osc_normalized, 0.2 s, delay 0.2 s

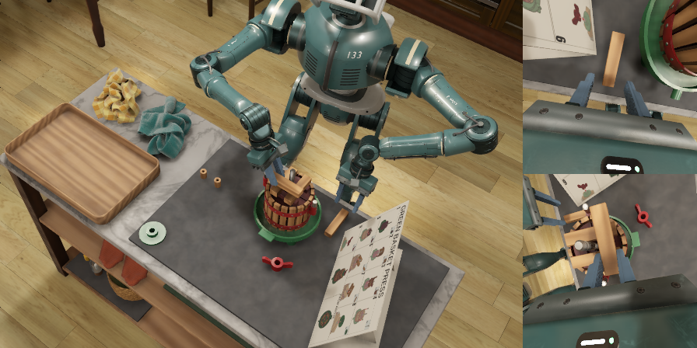R 529 10 241, 7 40 -91, 98 -18 0, 24. L 408 199 82, 34 -5 -94, -17 -98 -1, 52. Base. Camera 1473 369 1594, -55 -24 -80, -44 90 4

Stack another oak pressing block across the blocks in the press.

[-0.026, 0.004, -0.042, 0.001, -0.006, -0.006, 1.00, 0.000, 0.000, 0.000, 0.000, 0.000, 0.000, 0.06, 0.000, 0.000, 0.000]
